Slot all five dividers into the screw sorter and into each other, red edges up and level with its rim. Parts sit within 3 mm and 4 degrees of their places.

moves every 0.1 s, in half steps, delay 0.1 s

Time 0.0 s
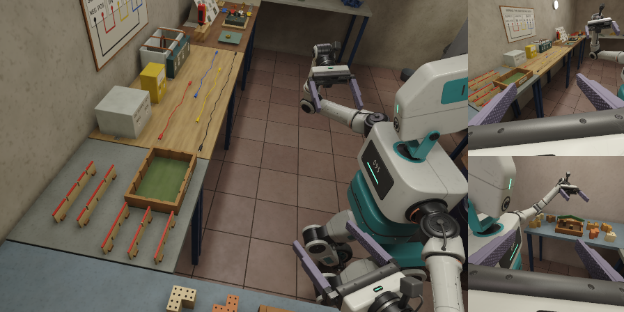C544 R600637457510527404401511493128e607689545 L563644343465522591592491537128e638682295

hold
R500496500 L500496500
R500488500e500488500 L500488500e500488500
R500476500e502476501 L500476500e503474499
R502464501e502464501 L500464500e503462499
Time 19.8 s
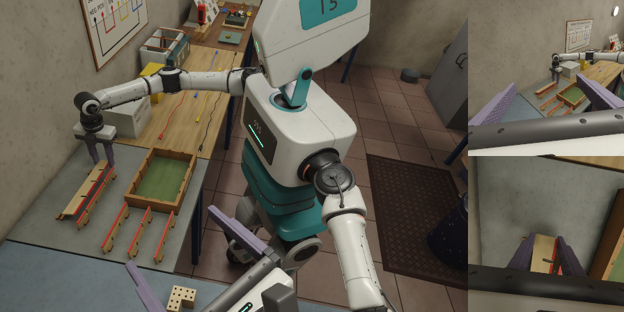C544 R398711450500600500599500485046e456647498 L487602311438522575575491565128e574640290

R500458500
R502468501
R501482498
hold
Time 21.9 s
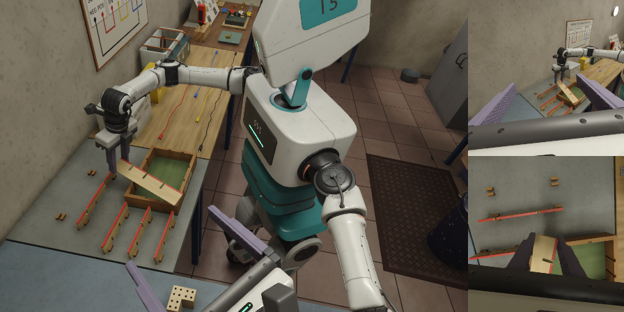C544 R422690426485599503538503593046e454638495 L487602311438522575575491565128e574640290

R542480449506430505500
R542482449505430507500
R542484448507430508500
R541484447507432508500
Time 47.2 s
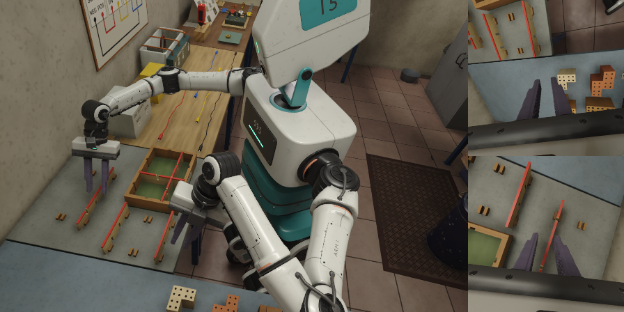C544 R405703408493593464400494503034e454645492 L482671348468594493594531483022e545630295

R486510493498512495500
hold
R500500500500502500500
hold
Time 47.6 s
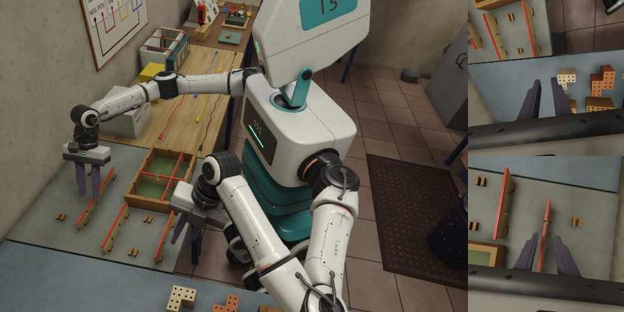C544 R400706406495593464401500515034e454646486 L482671348468594493594531483022e545630295

hold
R499504497
R499510497500500500488
R499522493502500501500
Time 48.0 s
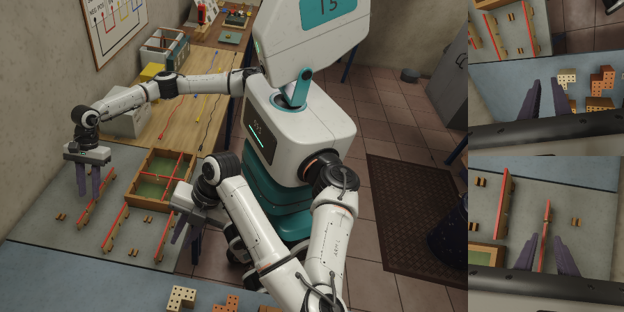C544 R400706406494593465401500516034e454646486 L482671348468594493594531483022e545631295

R497530489
R498536486
R499534488
R497524492
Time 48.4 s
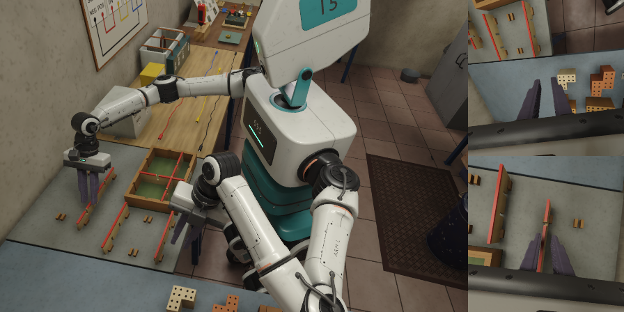C544 R400712404494594465401500516022e454648483 L482672348468594493594531483022e545631295

R498512495
hold
hold
R500500500500500500478
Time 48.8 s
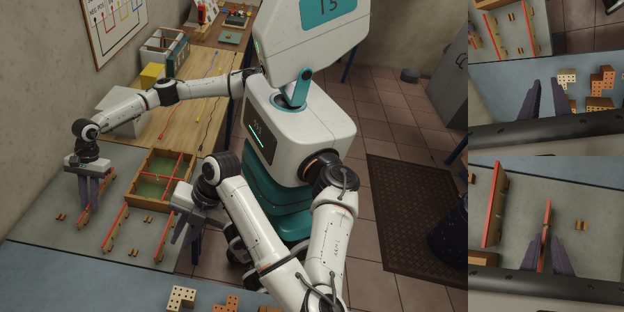C544 R400715403494594465401500516022e454650481 L482671348468594493594531483022e545631295

hold
R500502500
hold
hold
hold
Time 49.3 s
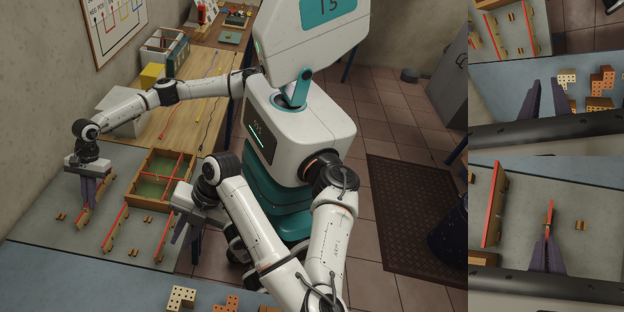C544 R400716403494594465401500516005e454650481 L482671348468594493594531483022e545631295

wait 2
R500494500
R500484500
R500462500
R500442500
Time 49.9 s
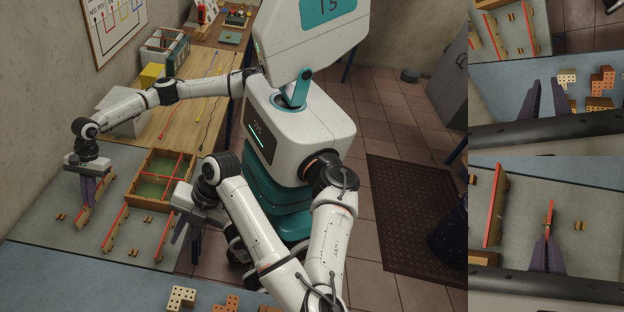C544 R400713403494594465401500516005e454649482 L482672348468594493594531483022e545631295

R500430500
R506430501
R521446511
R541466521e503484551
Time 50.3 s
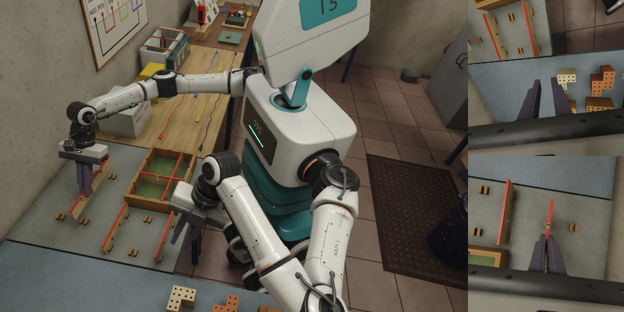C544 R401699403494594465401499516005e453643483 L482672348468594493594531483022e545631295

R567486536
R586496546
R599502553
R605502554
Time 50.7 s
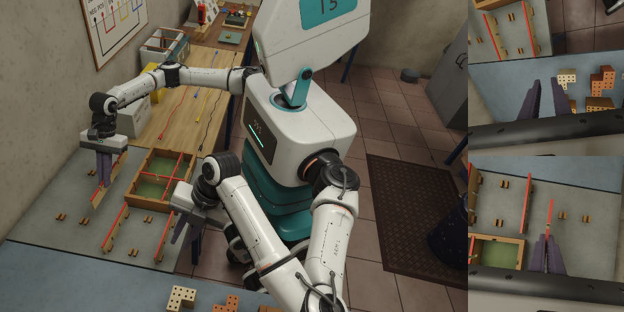C544 R416696411493593465401499517005e455642498 L482672348468595493594531483022e546630295

R605504554
R603508553
R593512547
R578516540
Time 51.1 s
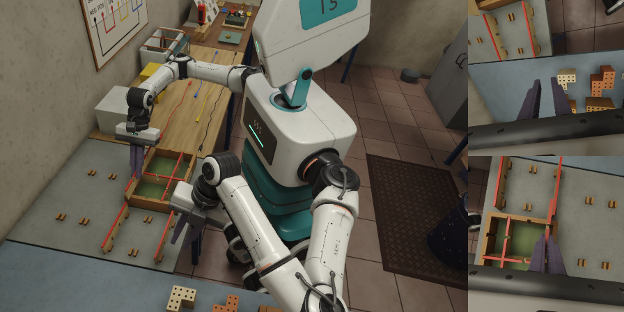C544 R438697423493593465401499516005e462642517 L482672348468595493594531483022e546630295

R552514526
R527508514
R509504505
hold
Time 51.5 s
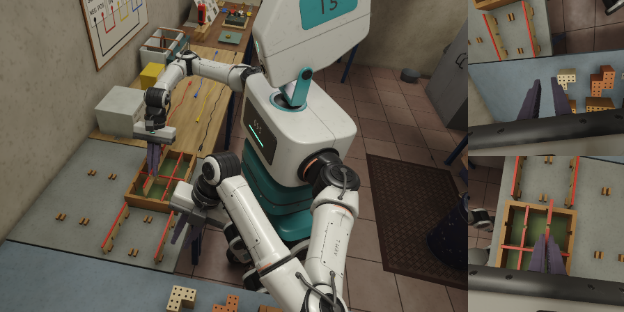C544 R448699428494594465401500516005e467643525 L482671348468594493594531483022e546630295

hold
hold
R502504501
R504508502
R504510502
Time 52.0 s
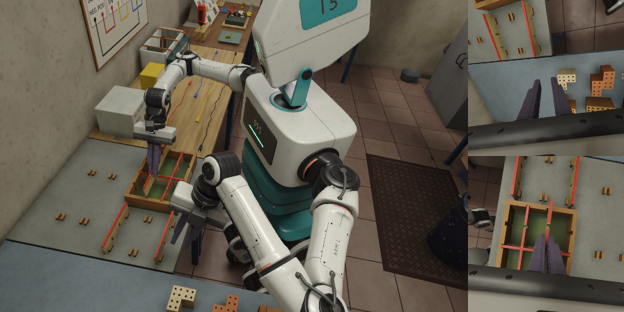C544 R448700428494594465401500516005e467643525 L482671348468594493594531483022e545630295

R502510501
R500512500
R500516500
R500518500
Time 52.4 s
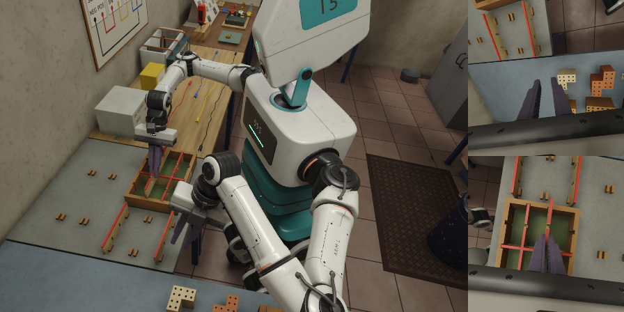C544 R449702428494594465401500516005e468644525 L482671348468594493594531483022e545630295

R500522500
R500526500
R500526500
R500524500
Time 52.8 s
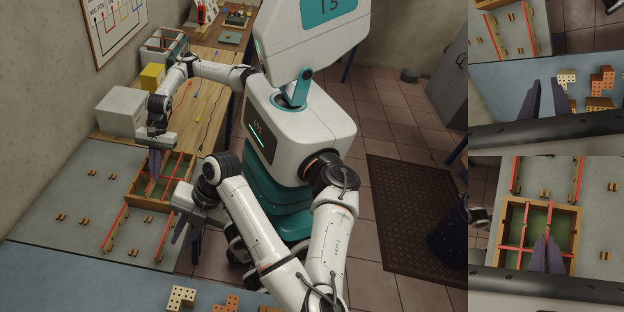C544 R449706428494594465401500516005e468645525 L482671348468594493594531483022e545630295

R500524500e500502500
R499526502
R500524500
R500520500
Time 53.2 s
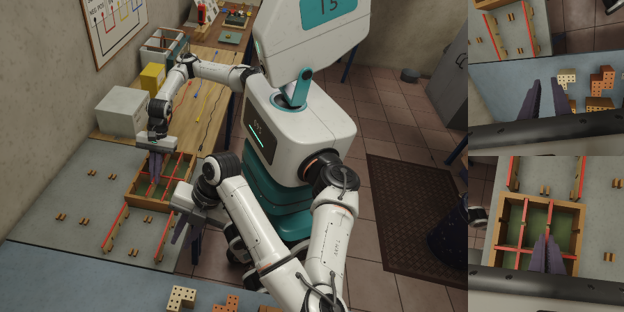C544 R449710429494594465401500516005e468646525 L482672348468594493594531483022e545631295

R500518500
R500514500
R500510500
hold
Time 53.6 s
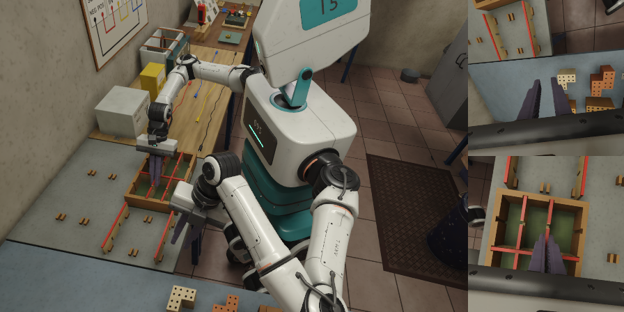C544 R449713428494594465401500516005e469647525 L482671348468594493594531483022e545630295

R500506500
hold
hold
R500500500
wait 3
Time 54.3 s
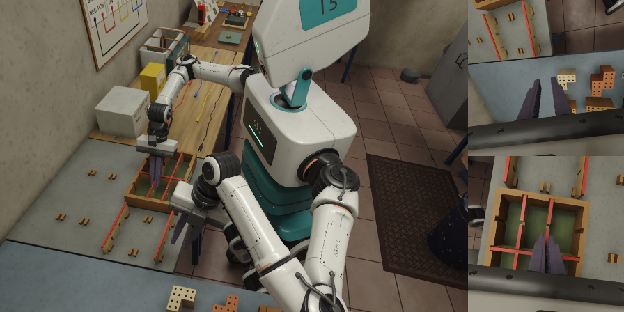C544 R449714428494594465401500516005e469647525 L482671348468594493594531483022e545630295

R500500500500500500517
hold
hold
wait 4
R500496500
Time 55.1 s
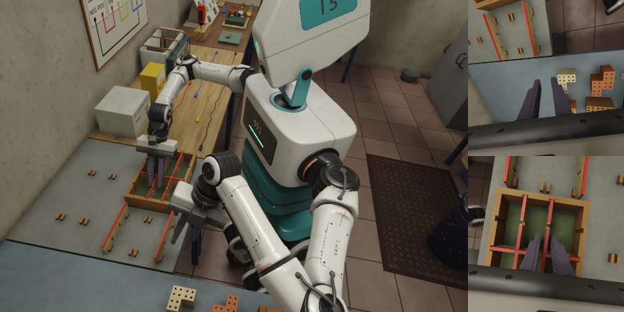C544 R449714428494594465401500516022e469647525 L482671348468594493594531483022e545630295

R500490500
R500470500
R500450500
R496444491
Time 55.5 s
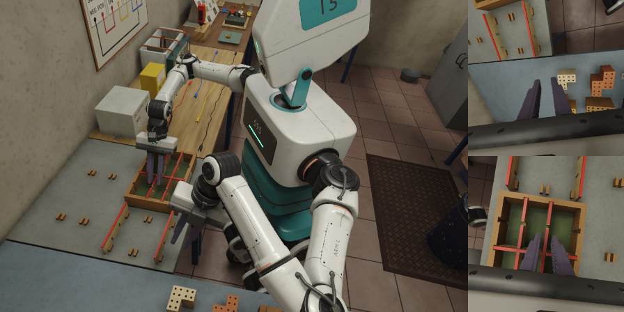C544 R449709429494594465401500516022e468646525 L482671348468594493594531483022e545630295

R490450479500500500512
R477468457
R463486432
R454498414
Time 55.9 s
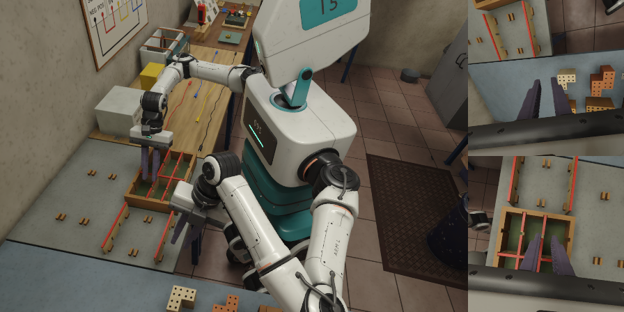C544 R445700422494594465401500516023e465644520 L482671349468594493594531483022e545630295

R450502405
R447508401500500500500
R447514401
R452522410
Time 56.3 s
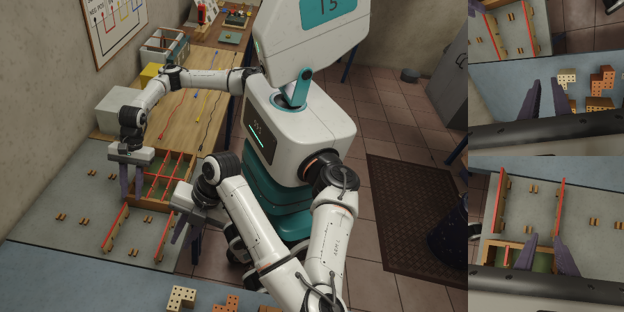C544 R434701401495594466401501516034e456645499 L482671348468594493594531483022e545630295

R459526423
R471520447
R482512473
R491506491
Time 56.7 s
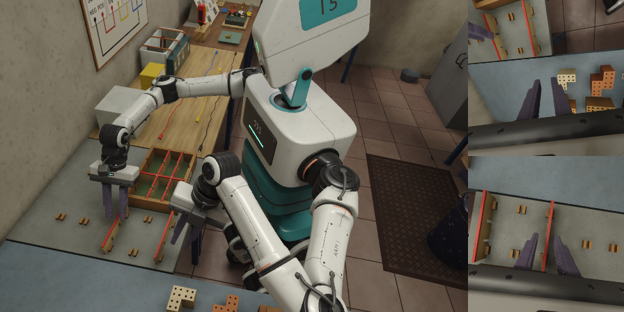C544 R427705386495594466401501516034e454647481 L482672348468594493594531483022e545630295

hold
hold
R499504497
R498510495498500499488
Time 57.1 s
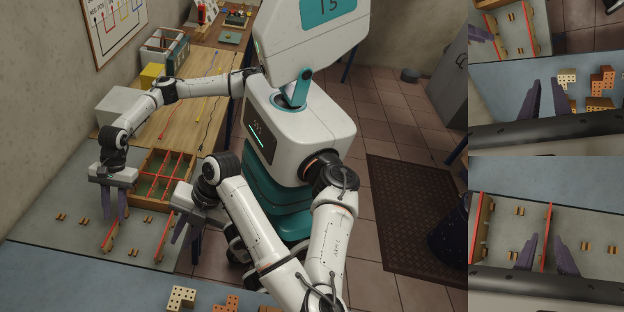C544 R426706386495594466401500516034e454647480 L482671348468594493594531483022e545630295

R498522490
R497532487499502502500
R497536487
R497534487
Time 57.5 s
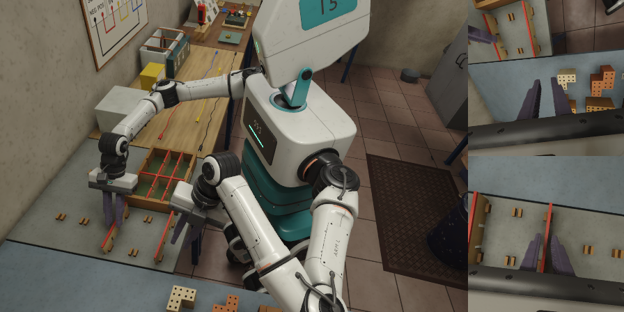C544 R426711383494593465401500517022e454649478 L482672348468594493594531483022e545630295

R499524493
R500512496
hold
hold
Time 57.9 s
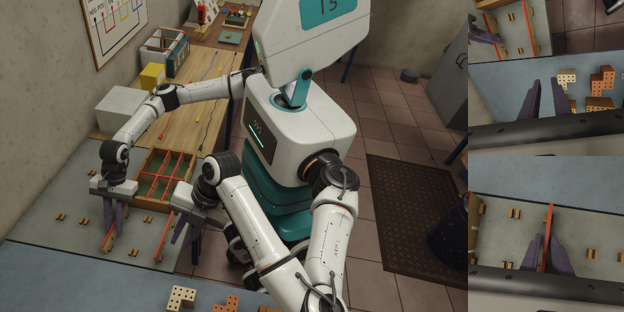C544 R426716382494593465401500517022e455652476 L482671348468594493594531483022e545630295

R500500500500500500478
hold
R498502499
hold
R500502500
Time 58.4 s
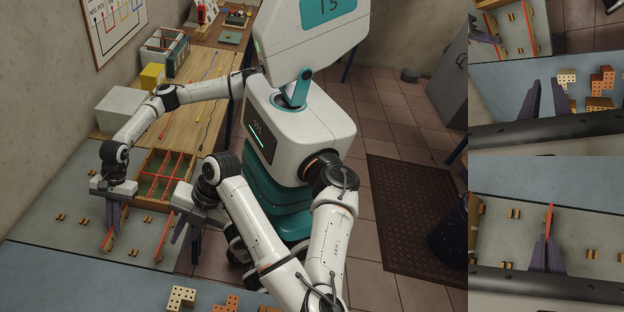C544 R425716382494593465401500517005e455652476 L482671348468594493594531483022e545630295

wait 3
R500496500
R500488500
R500466500
R500446500
R500432500
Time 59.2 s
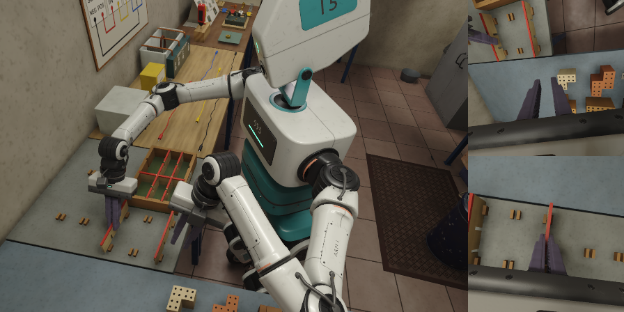C544 R425711382494593465401500517005e455650476 L482672348468594493594531483022e545630295

R501432503500498500500
R508444515500488500500
R518462531500478500500
R532480557501462498500
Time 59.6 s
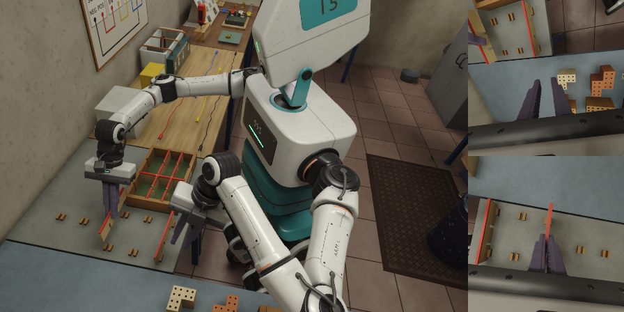C544 R427698384496593465401499511005e453644478 L482672348468594493594531483022e545630295

R545494579501446498500
R551500593501436498500
R554502602501432498500
R556502605501430498500
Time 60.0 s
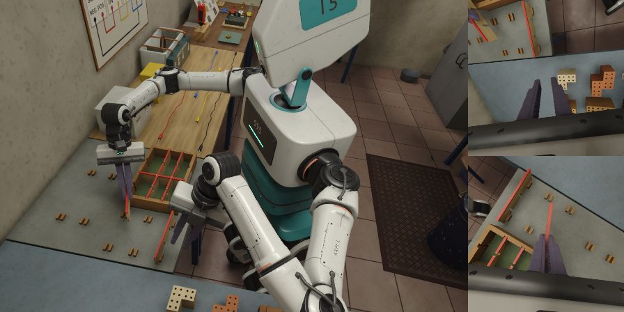C544 R436696402510593466404499471005e454644492 L482671349468594493594531483022e546630295

R555502607501430498500
R555502609501430498500e521490565
R555502609501430498500e523488561
R553502608503432499500e525498556
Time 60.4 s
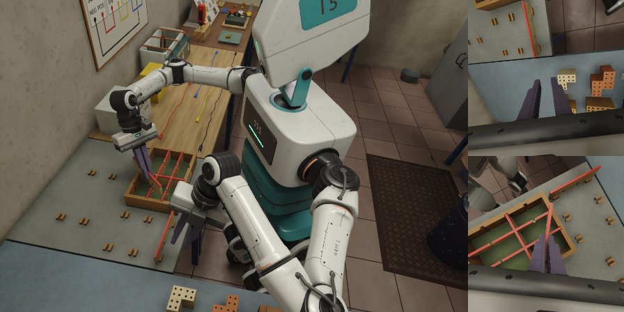C544 R448696425525593475432499427005e459644509 L482672348468594493594531483022e546631295

R552508605504432497500e525498548
R546512595502438496500e525498544
R538516580501450498500
R526514551503468499500
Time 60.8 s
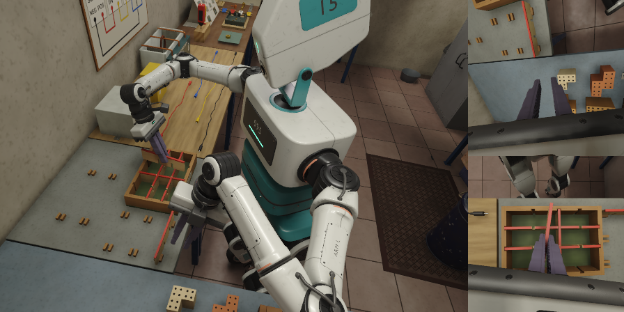C544 R458698447534593490472499404005e465643521 L482672348468594493594531483022e545631295

R511508526503484499500
R504504509501492498500
R501502503500498500500
R500500500
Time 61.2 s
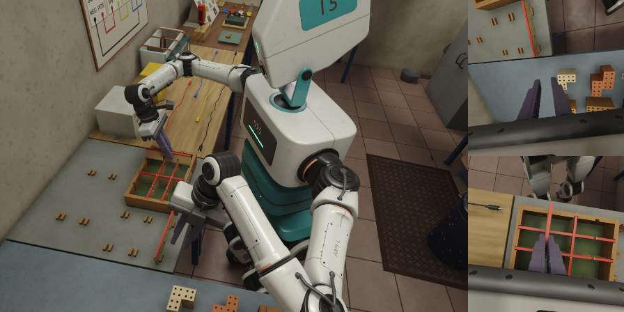C544 R460700452536593495484500401005e467644524 L482671348468594493594531483022e545631295

hold
R498500499
R495504497
R494508495
R497510496
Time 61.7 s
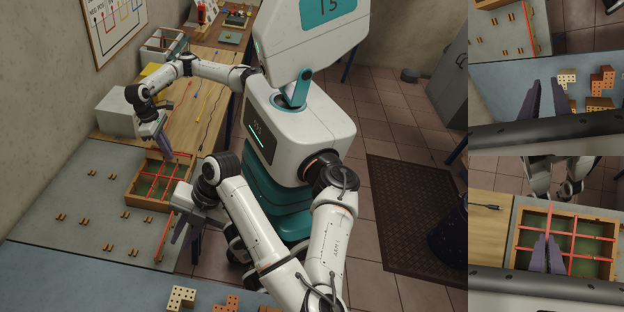C544 R460700452535593494484500401005e467644524 L482671348468594493594531483022e545631295

R498510499
R499512502
R500516500
R500518500
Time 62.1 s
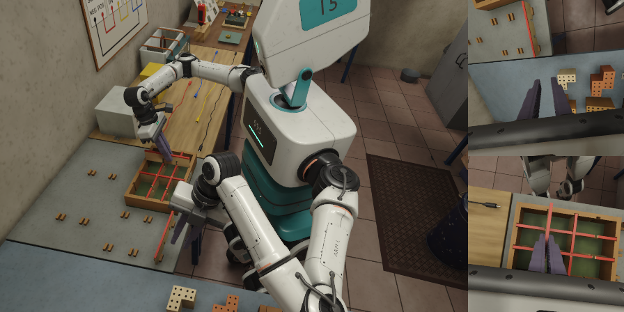C544 R460702451535593494484500401005e467645523 L482671348468594493594531483022e545631295

R500522500
R500524500499502502500
R500526500
R500524500
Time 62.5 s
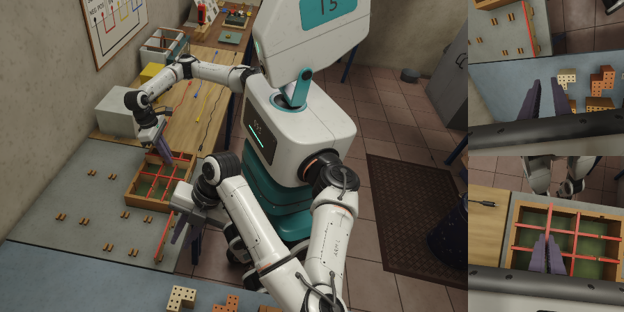C544 R460706451536593494484500401005e467646523 L482671348468594493594531483022e545631295

R500524500
R500524500
R500524500
R500520500
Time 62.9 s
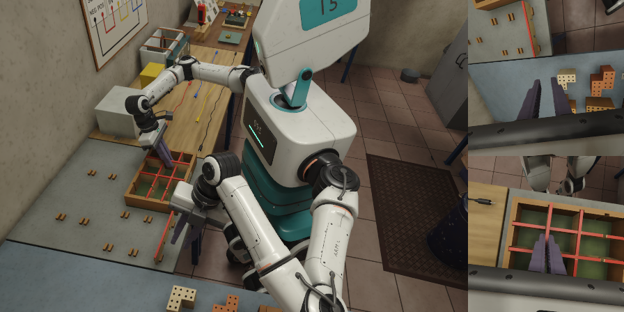C544 R460710451536593494483500401005e467648524 L482672348468594493594531483022e545631295

R500518500
R500514500
hold
R500506500
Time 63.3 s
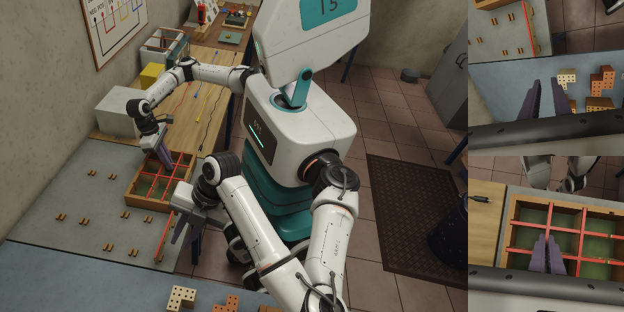C544 R460713451536593494483500401005e468649524 L482671348468594493594531483022e545631295

hold
hold
R500500500
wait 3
R500500500500500500517
hold
hold
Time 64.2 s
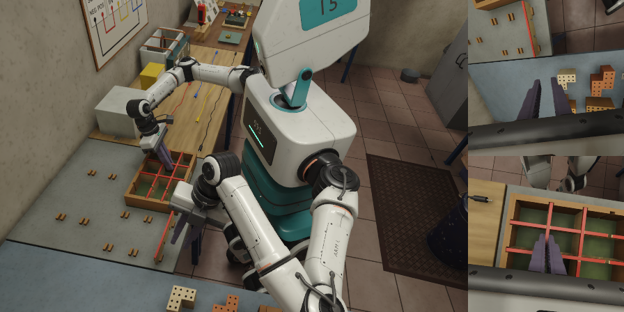C544 R460714451535593494483500401005e468649524 L482671348468594493594531483022e545631295

hold
R500498500
R500494500
R500480500
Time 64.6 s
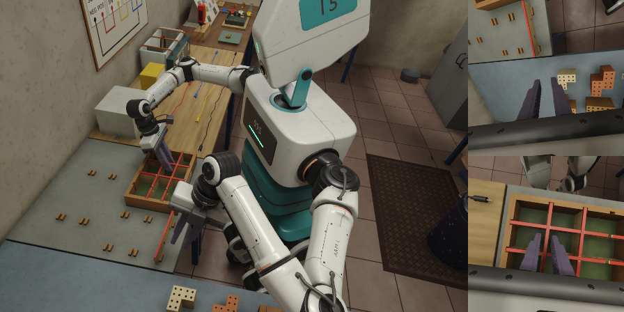C544 R460714451535593494483500401022e468649524 L482671348468594493594531483022e545631295

R500456500
R501442494499502502500
R500446482499510506500
R501460462497524510500
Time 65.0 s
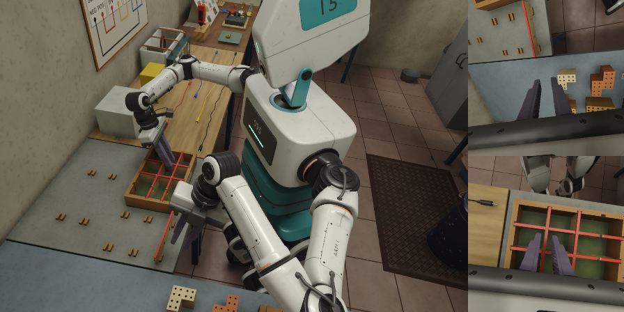C544 R460705451534594493483499402022e467646524 L482671348468594493594531483022e545631295

R501480436494542517500
R504496412492558521512
R506500400488566519500
R506500395486570513500
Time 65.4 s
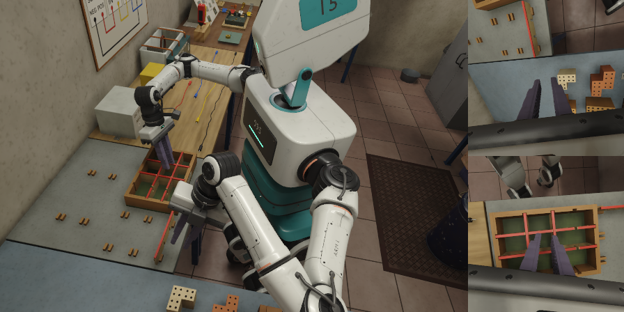C544 R460700438519596482455492411022e466645522 L482671349468594493594530483022e545631295

R506498395486572506500
R508498396487570500500
R512500398489568495500e468512421
R513504399492566489500
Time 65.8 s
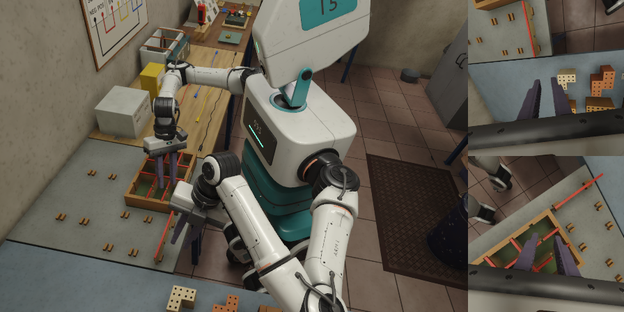C544 R462700415500595468418482446034e460648511 L482671348468594493594530483022e545631295

R512510401495566484500
R513518408499564479500
R512524419501556480500
R511524434501544485500
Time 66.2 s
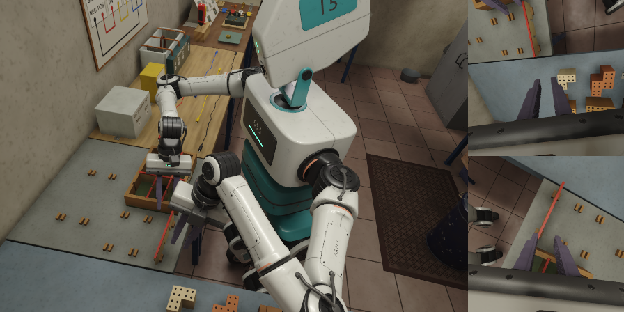C544 R465702394495594467401492492034e455652489 L482671348468594493594530483022e545630295

R507518461500528491500
R502510483500514496500
hold
R500500500498500499500
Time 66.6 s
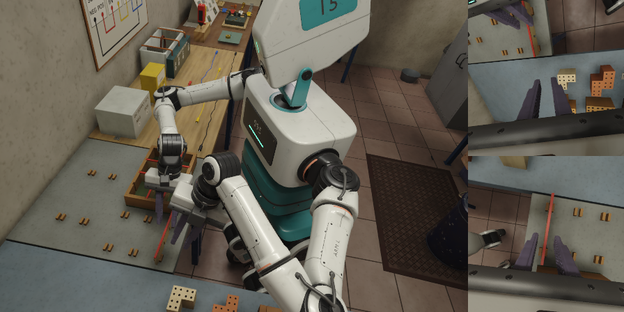C544 R467706384495595470401500515034e456655477 L482671348468594493594531483022e545631295

hold
hold
R499502497
R497508496500500500488
